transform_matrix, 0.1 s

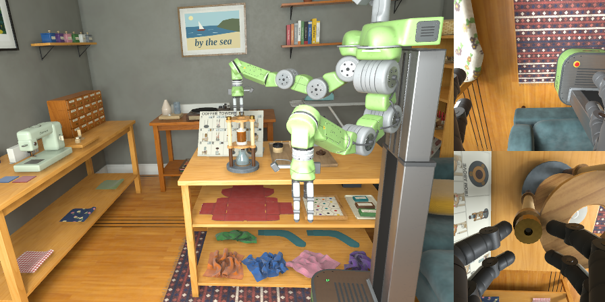R 615 -473 311, 0 1 -100, -12 99 1, 35, tips 19 -25 146, 18 25 146, -18 25 147, -18 -25 147. L 326 475 218, 1 0 -100, 0 -100 0, 126, tips 18 74 147, 18 -74 147, -18 -74 147, -18 74 147. Base. Camera 393 1386 685, 15 -94 -31, -99 -14 -5
right matrix: -0.992 -0.125 0.003 0.615 -0.125 0.992 0.007 -0.473 -0.003 0.006 -1.000 0.311; gripper: 0.035; thumb: 0.019 -0.025 0.146; index: 0.018 0.025 0.146; middle: -0.018 0.025 0.147; ring: -0.018 -0.025 0.147
left matrix: 1.000 0.001 0.005 0.326 0.001 -1.000 0.004 0.475 0.005 -0.004 -1.000 0.218; gripper: 0.126; thumb: 0.018 0.074 0.147; index: 0.018 -0.074 0.147; middle: -0.018 -0.074 0.147; ring: -0.018 0.074 0.147
base: 0.000 0.000 0.000

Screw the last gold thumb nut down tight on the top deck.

right matrix: -0.787 -0.617 -0.002 0.612 -0.617 0.787 0.004 -0.464 -0.001 0.005 -1.000 0.311; thumb: 0.019 -0.025 0.147; index: 0.018 0.026 0.146; middle: -0.018 0.024 0.146; ring: -0.018 -0.024 0.146
